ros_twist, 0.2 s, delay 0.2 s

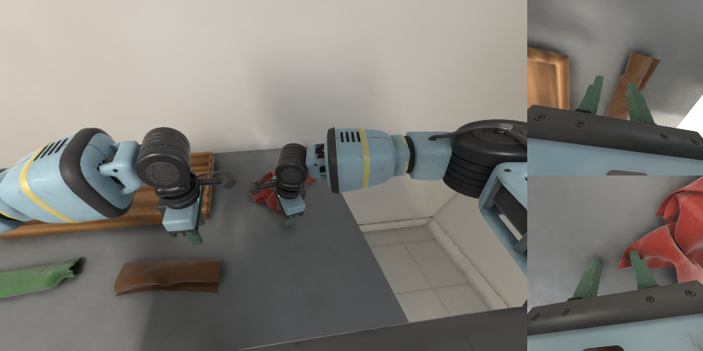R 492 -109 15, 5 1 -100, 98 17 5, 44. L 412 108 112, 0 0 -100, -100 1 0, 36. Base. Head -7 45. Camera 168 -10 510, 71 -9 -70, -12 -99 0

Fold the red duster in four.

right_twist: {linear: {x: 0.000, y: 0.000, z: -0.017}, angular: {x: 0.00, y: 0.00, z: 0.00}}
right_gripper: {position: 0.044}
left_twist: {linear: {x: 0.000, y: 0.000, z: 0.000}, angular: {x: 0.00, y: 0.00, z: 0.00}}
left_gripper: {position: 0.036}
cmd_vel: {linear: {x: 0.000, y: 0.000}, angular: {z: 0.00}}
head: {pan: 0.00, tilt: 0.00}
